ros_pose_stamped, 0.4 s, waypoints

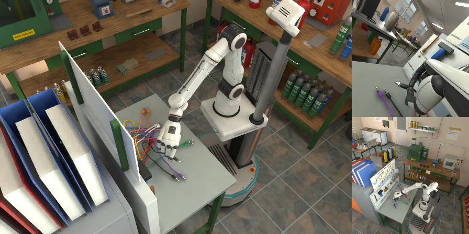R 530 232 143, 23 22 -95, 53 79 31, 0, tips 24 56 155, 26 76 155, 10 64 89, -14 61 79, -31 59 72. Base. Camera 831 953 1409, -26 -58 -77, -92 39 1
pose: {position: {x: 0.5301, y: 0.2319, z: 0.1425}, orientation: {x: 0.294, y: 0.942, z: 0.142, w: 0.076}}
gripper: {position: 0.0000}
thumb: {thumb_x: 0.0235, thumb_y: 0.0564, thumb_z: 0.1551}
index: {index_x: 0.0264, index_y: 0.0765, index_z: 0.1553}
middle: {middle_x: 0.0095, middle_y: 0.0637, middle_z: 0.0892}
ring: {ring_x: -0.0142, ring_y: 0.0610, ring_z: 0.0793}
little: {little_x: -0.0313, little_y: 0.0594, little_z: 0.0718}
base: {forward: 0.0000, left: 0.0000, turn_left: 0.000}

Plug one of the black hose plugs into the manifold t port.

pose: {position: {x: 0.5332, y: 0.2300, z: 0.1811}, orientation: {x: 0.144, y: 0.959, z: 0.100, w: 0.221}}
gripper: {position: 0.0002}
thumb: {thumb_x: 0.0265, thumb_y: 0.0724, thumb_z: 0.1471}
index: {index_x: 0.0284, index_y: 0.0652, index_z: 0.1491}
middle: {middle_x: 0.0095, middle_y: 0.0638, middle_z: 0.0892}
ring: {ring_x: -0.0143, ring_y: 0.0608, ring_z: 0.0794}
little: {little_x: -0.0304, little_y: 0.0586, little_z: 0.0726}
base: {forward: 0.0002, left: 0.0000, turn_left: 0.000}
